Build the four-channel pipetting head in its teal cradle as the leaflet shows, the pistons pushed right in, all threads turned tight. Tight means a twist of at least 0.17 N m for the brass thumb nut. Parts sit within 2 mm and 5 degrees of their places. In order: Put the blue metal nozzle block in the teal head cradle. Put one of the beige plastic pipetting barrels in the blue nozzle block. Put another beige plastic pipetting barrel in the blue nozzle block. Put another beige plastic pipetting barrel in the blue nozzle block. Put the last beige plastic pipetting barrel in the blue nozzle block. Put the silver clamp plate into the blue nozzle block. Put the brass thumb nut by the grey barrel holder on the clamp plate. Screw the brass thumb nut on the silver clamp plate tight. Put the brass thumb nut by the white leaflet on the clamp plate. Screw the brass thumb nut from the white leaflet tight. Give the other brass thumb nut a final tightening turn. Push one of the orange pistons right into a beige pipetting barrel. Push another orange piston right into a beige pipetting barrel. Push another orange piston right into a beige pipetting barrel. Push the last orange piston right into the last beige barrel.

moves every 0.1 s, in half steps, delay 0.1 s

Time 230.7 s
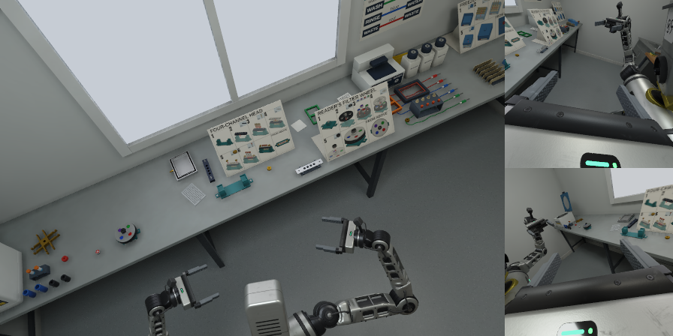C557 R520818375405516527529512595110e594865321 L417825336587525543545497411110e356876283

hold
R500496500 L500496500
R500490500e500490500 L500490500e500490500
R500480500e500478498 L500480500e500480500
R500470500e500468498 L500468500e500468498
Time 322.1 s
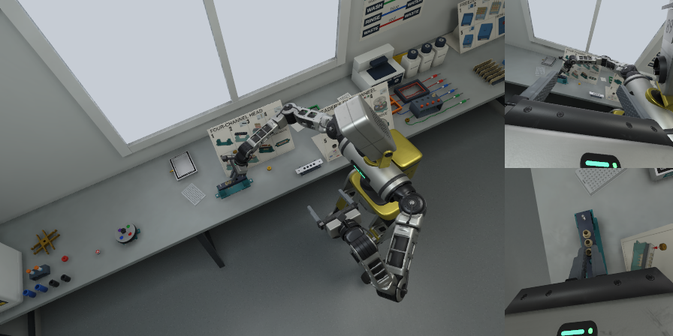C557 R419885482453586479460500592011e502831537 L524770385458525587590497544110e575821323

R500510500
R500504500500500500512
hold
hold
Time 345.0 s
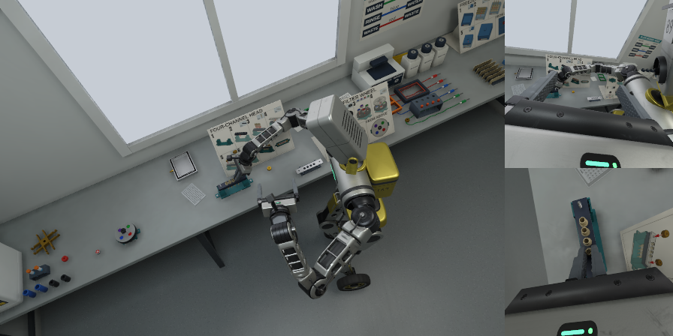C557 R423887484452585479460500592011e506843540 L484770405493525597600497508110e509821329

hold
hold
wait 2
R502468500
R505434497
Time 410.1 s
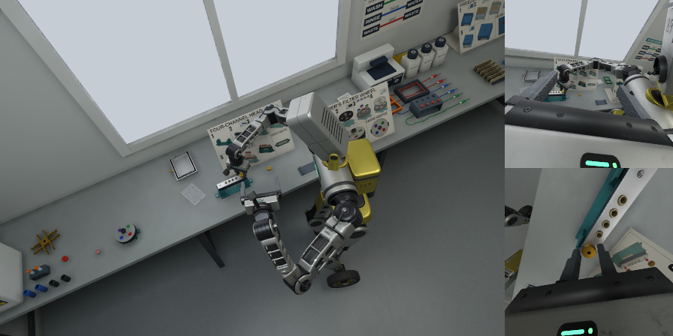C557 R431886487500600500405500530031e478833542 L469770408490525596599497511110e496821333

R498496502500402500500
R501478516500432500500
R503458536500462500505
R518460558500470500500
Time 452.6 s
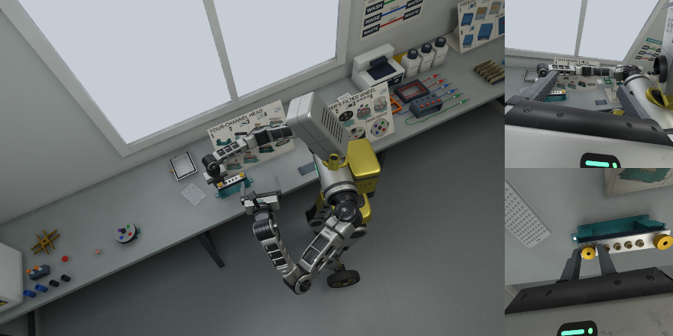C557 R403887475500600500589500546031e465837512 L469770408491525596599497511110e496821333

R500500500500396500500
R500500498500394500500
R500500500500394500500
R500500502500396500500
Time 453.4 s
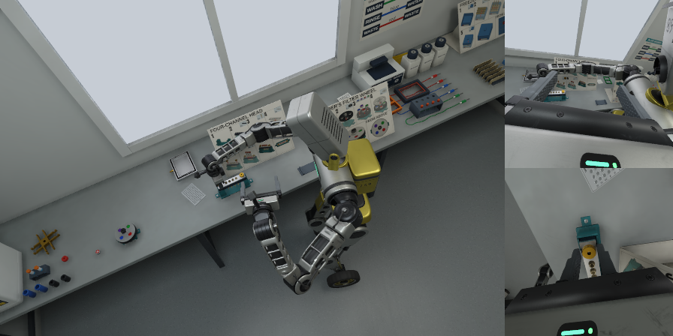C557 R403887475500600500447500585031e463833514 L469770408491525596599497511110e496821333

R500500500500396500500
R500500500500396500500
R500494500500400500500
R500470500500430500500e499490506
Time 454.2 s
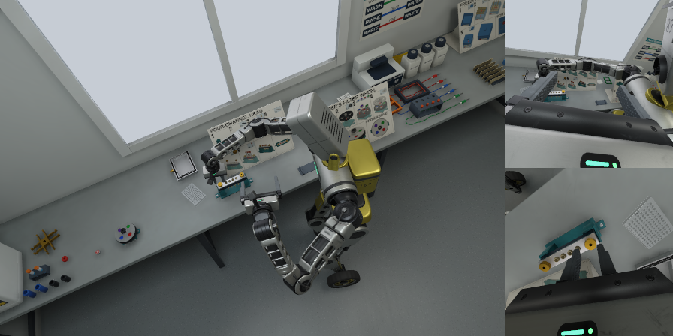C557 R404877476500600500401500483031e463827518 L469770408490525596599497511110e496821333

R563490528500462498500
R567512529500462498500
R565524527500464498500
R564530525500464498500
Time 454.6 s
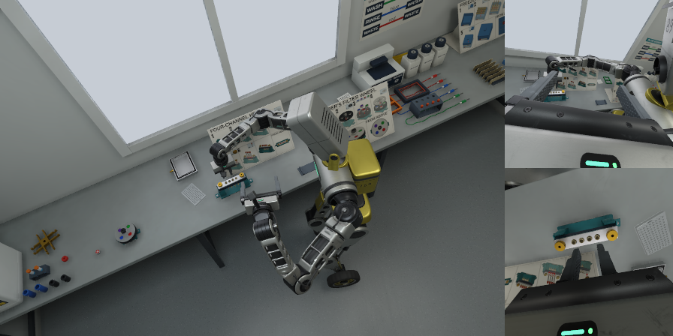C557 R417873481499600500410499456031e468827531 L469770408491525596599497510110e496821333

R561530526500466500500
R545526521500472500500
R529520512500480498500
R513512505500490498500
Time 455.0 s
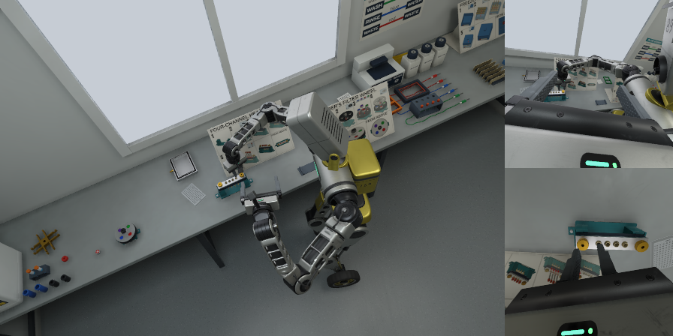C557 R428879486499600500422499437031e476829541 L469770408491525596599497510110e496821333

hold
hold
hold
hold
R502514500
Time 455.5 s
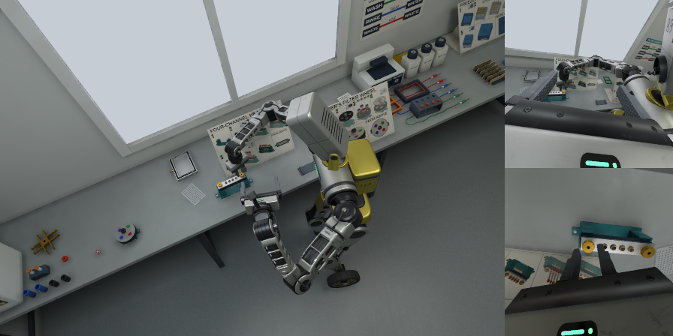C557 R431881487500600500426500432031e477829543 L469770408491525596599497511110e496821333

R502526502
R502528502
R500520500
R500512498
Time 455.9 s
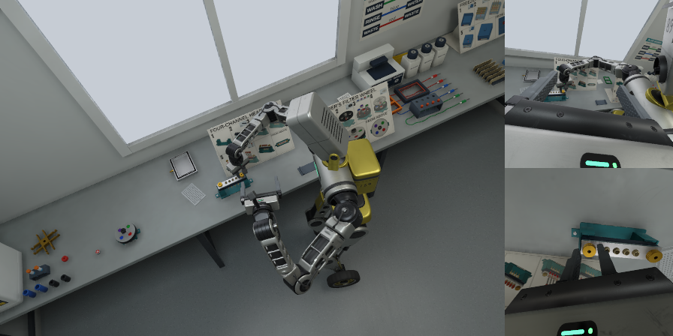C557 R431886487500600500426500432031e478830543 L469770408491525596599497511110e496821333

hold
hold
hold
R500500500500500500469
hold
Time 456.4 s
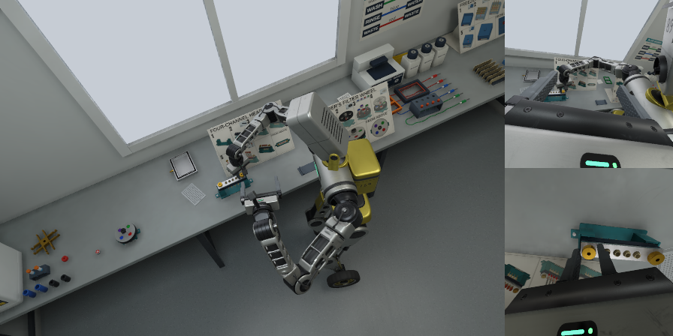C557 R431887487500600500426500432031e478831542 L469770408490525596599497511110e496821333

hold
hold
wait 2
R500500500500542500500
R500500500500584500500
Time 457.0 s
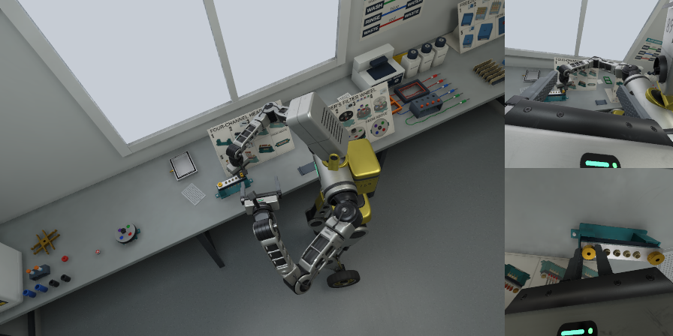C557 R431887487500600500424500435024e478831542 L469770408490525596599497511110e496821333

R500502502502602500500
R500502502500604500500
R500502500500604500500
R500502500500604500500
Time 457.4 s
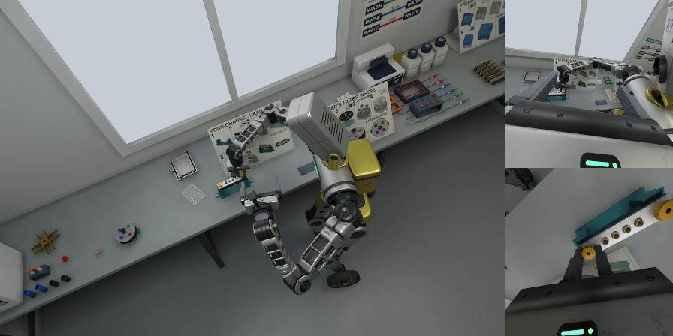C557 R431887487500600500400500502023e478833542 L469770408490525596599497511110e496821333

R498502500500604500500
R498502500500604500500
R498502500500606500500
R498502500500606500500
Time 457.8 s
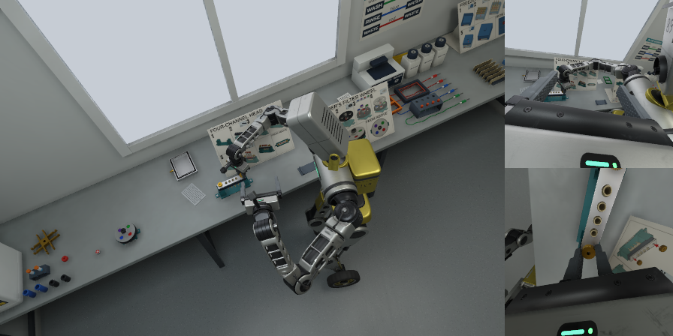C557 R431887487500600500428500570023e479835541 L469770408490525596599497511110e496821333

R498502500500606500500
R498502500500606500500
R498502502500604500500
R498502502500604500500
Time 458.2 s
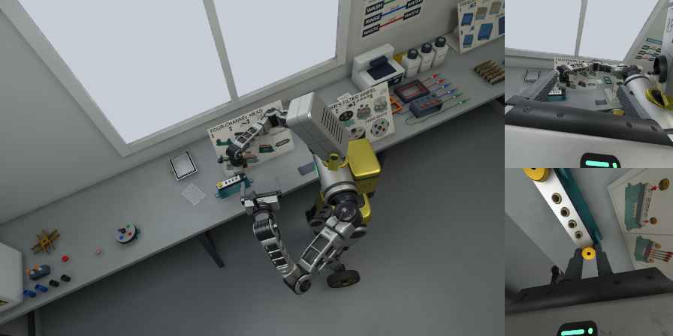C557 R431887487500600500496500600023e480838540 L469770408490525596599497511110e496821333

R498502502500606500500
R500502500500606500500
R500502500500604498500
R500502500500604498500e508524488
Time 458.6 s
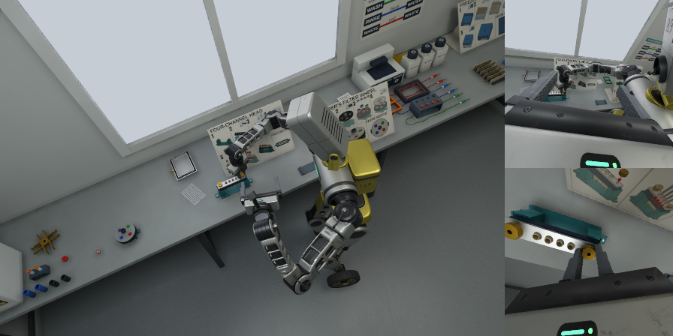C557 R431887487500600499566501575024e481841539 L469770408491525596599497511110e496821333

R500502500500604500500
R500502500500598500500
R500502500500564500500
R500502498500524500500
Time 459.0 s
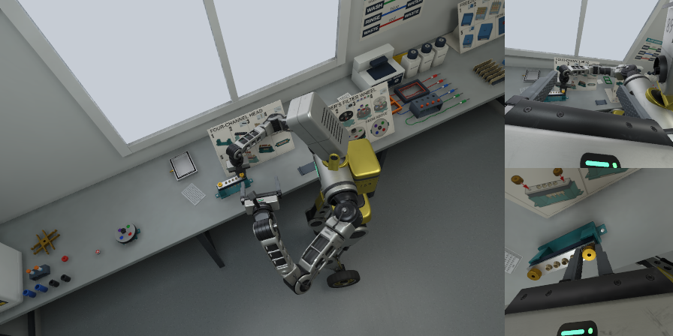C557 R431887487500600499599500514024e482845537 L469770408491525596599497510110e496821333

hold
hold
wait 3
R500502500500512500500
R500502500500522500500
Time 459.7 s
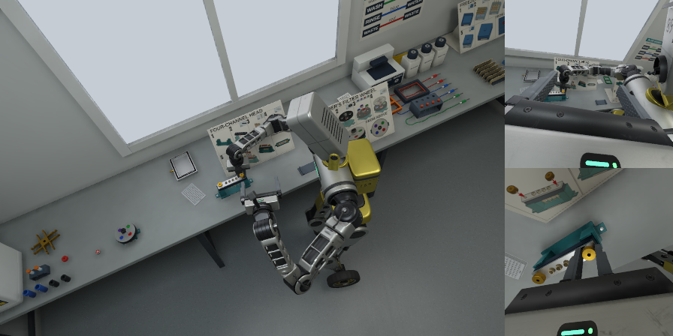C557 R431887487500600499600500509023e483846536 L469770408491525596599497511110e496821333

R500502500500516500500
hold
hold
hold
hold
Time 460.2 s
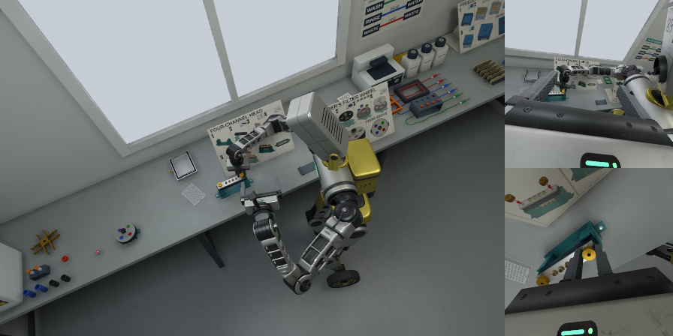C557 R431887487500600499600500500023e483847536 L469770408490525596599497511110e496821333

R498502500500502500510
R498502500500502500508
R500500498
hold
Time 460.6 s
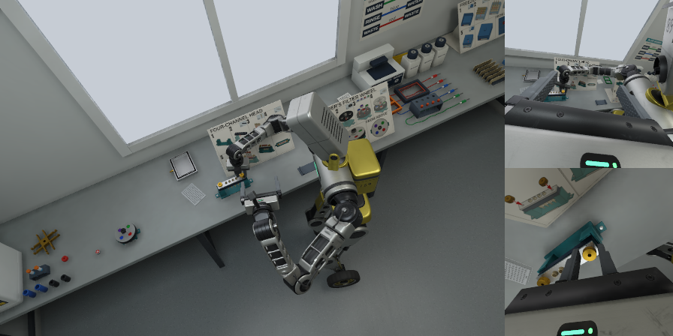C557 R431887487500600500600500499031e483847536 L469770408491525596599497511110e496821333

hold
hold
R496474501502492500500
R491450504504484501500e477462507
R481444508509476502500e468442511
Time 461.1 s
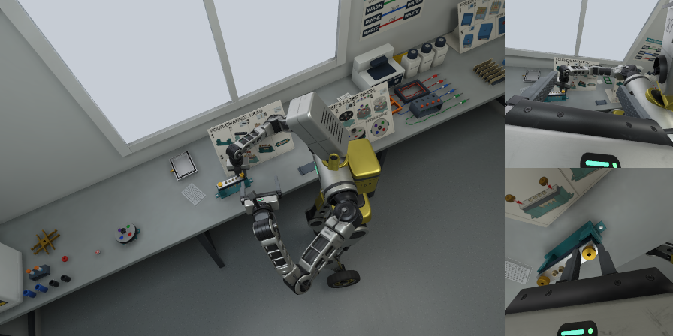C557 R431885487500600500600500501031e482846536 L469770408491525596599497511110e496821333

R472450512511468502500e465436507
R466452515511464502500e468436505
R467452519511464502500e474440503
R468452521511464504500e482452502
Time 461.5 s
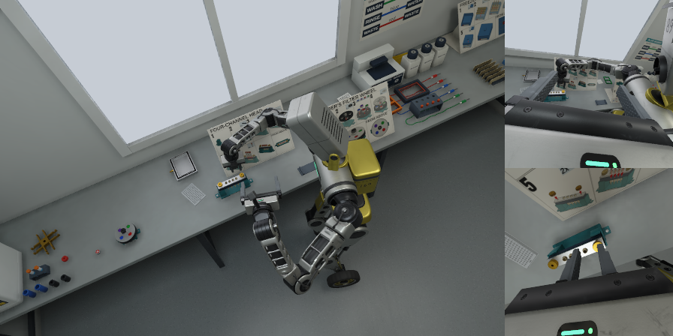C557 R425874490498600507597501523031e475833538 L469770408490525596599497511110e496821333

R470452521511464504500e486456501
R470454523511464506500e489454504
R470454524511464506500
R473452526509464506500
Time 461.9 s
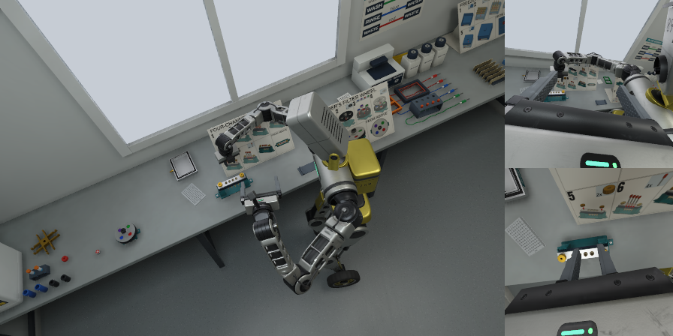C557 R419864494492599514587500548031e472822538 L469770408491525596599497510110e497821333

R475450528510464508500
R479450529510464510500
R481452528508464509500
R483452528508464509500
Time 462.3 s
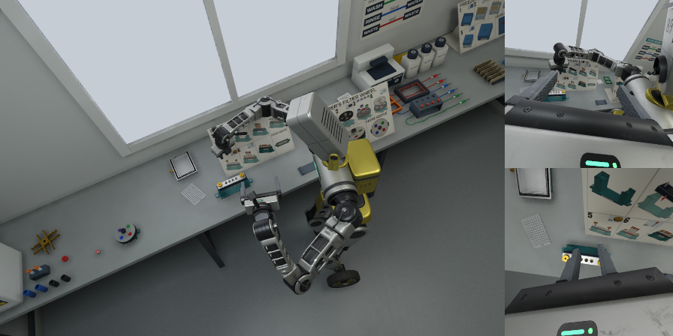C557 R413853500482597518571500570031e472817541 L469770408491525596599497511110e496821333

R486452530506464511500
R488452533506464511500
R493452534506464509500
R497452533506464509500
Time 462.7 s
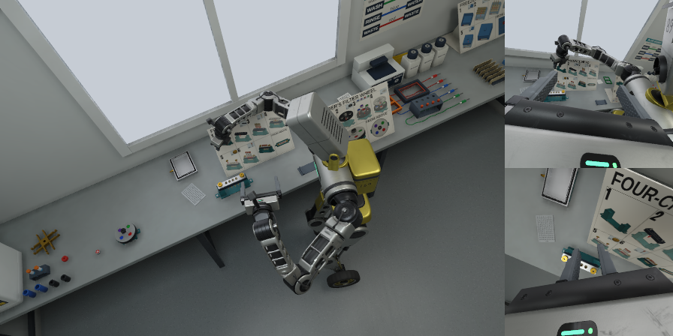C557 R410843507470594516550501587031e476812546 L469770408491525596599497510110e496821333

R499454533504464511500
R501456535502464512500
R505456534502464512500
R509456533502464512500
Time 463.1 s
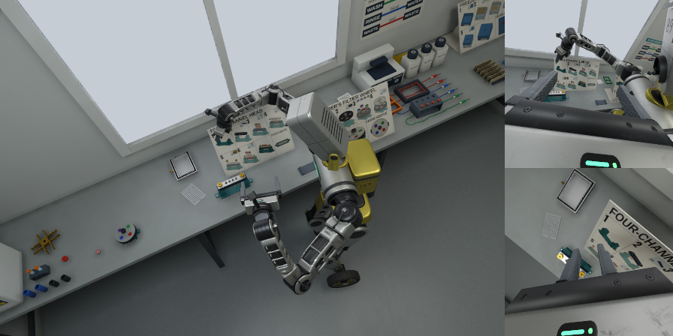C557 R410833514460591510525500597031e483809553 L469770408491525596599497510110e496821333

R513462534502466510500
R512474528500472508500
R510484520499480506500
R506494511
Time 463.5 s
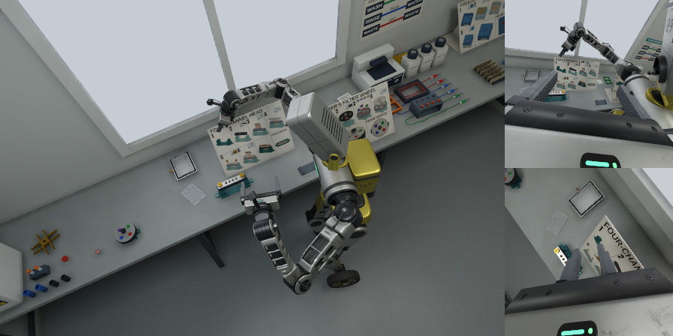C557 R412825521451587500500500600031e492807559 L469770408491525596599497510110e496821333

hold
R500500500500500500500
hold
R500500500
B494500494
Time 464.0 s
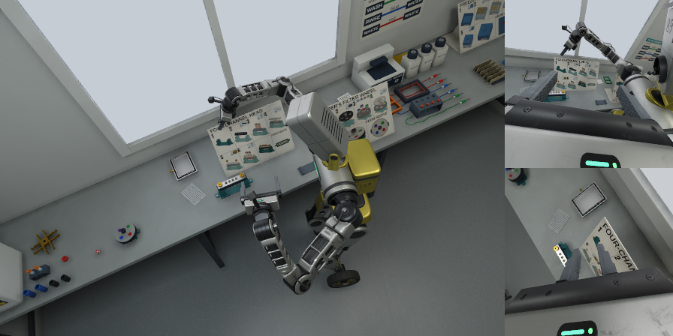C557 R413824522450587498496500600031e494807560 L469770408491525596599497511110e496821333

B485500483
B474501471
B463501460
R505498503 B454502450
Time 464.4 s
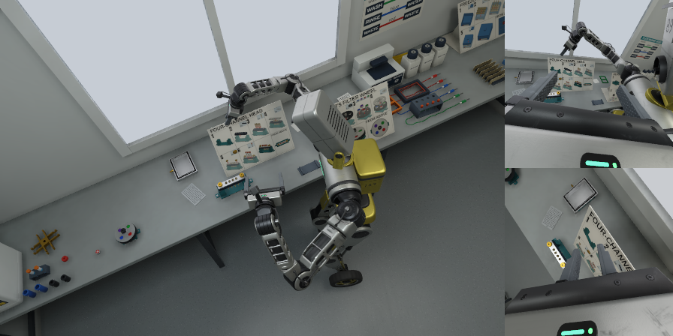C557 R426824531450587501502500600031e505807564 L474770414497525597600497504110e497821336

L502498502 B446503441
B440504435
R502498500 L502500502 B436504430
B434504427
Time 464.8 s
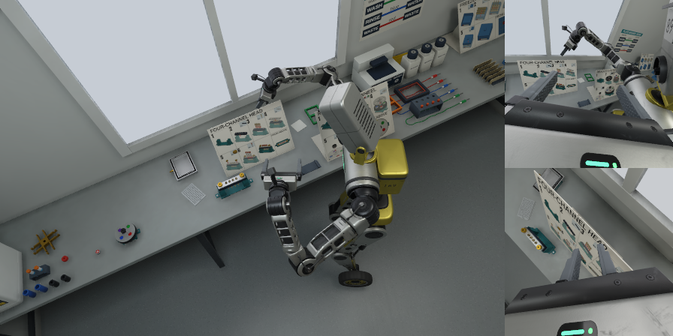C557 R468824554451587510520500598031e549807571 L495770430514525596599497486110e502821348

B433505425
B434505426
B436504430
B441503435
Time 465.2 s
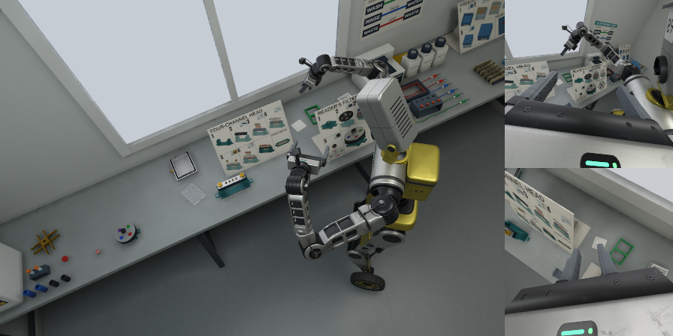C557 R524824571454587520541501591031e607807570 L523770444535525590593497465110e511821363

B447503441
B455503450
B464502460
R496502499 L495500497 B474501471
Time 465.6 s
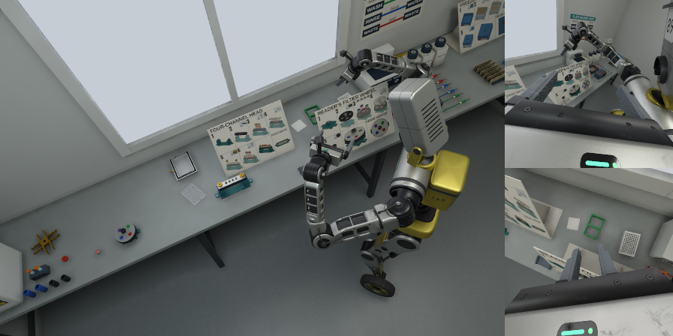C557 R568824575458587528556501583031e652807559 L545770450549525583586497450110e521821372

B485500483
R494502499
hold
hold
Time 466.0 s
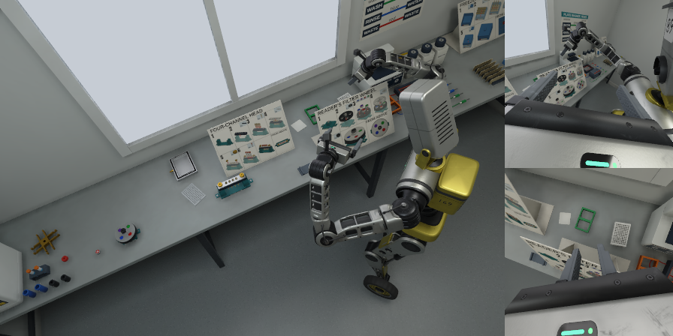C557 R579824574459587529560501580031e666807554 L551770451553525581584497446110e525821375

hold
hold
hold
hold
B500500499
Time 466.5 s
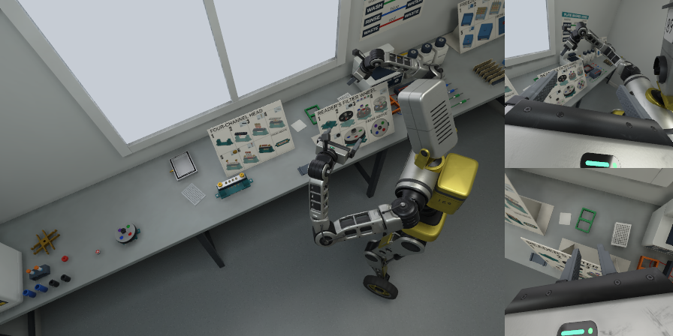C557 R578824575460587529559500580031e665807554 L550770451553525581584497446110e525821375

B500500492
B500500479
R502500502 B500500466
B500500454
